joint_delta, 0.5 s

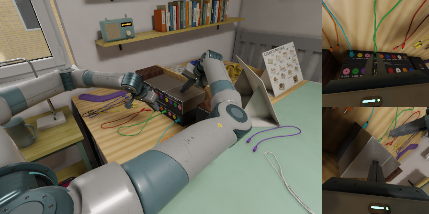R joints 81 19 -63 56 94 -71 19, 836 -42 178, 23 62 -75, -29 78 56, 0. L joints 83 24 -87 103 49 -84 79, 720 61 96, 58 -1 -82, 2 100 0, 10. Torso joints 666. Base. Camera 89 -425 595, 69 49 -53, 55 -83 -7

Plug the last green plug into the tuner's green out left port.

R493492492487496499495507 L523465524464565577330490 T499 B500500500
